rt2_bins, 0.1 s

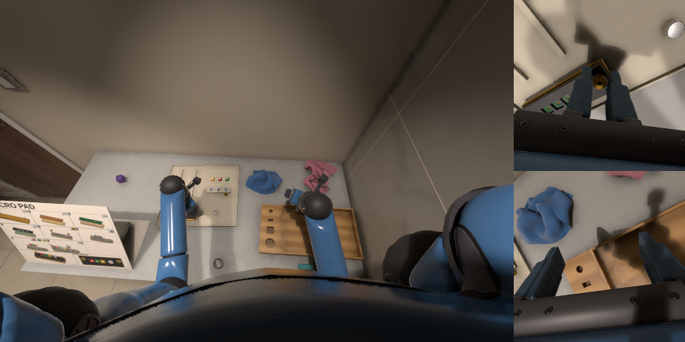R 384 -214 162, 49 -9 -87, -47 -86 -18, 94. L 440 226 44, 0 0 -100, -77 -64 0, 21. Base. Camera 99 -10 840, 53 -7 -84, -14 -99 0

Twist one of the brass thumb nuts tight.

0 128 128 128 128 128 128 0 127 128 128 128 128 171 233 128 128 128
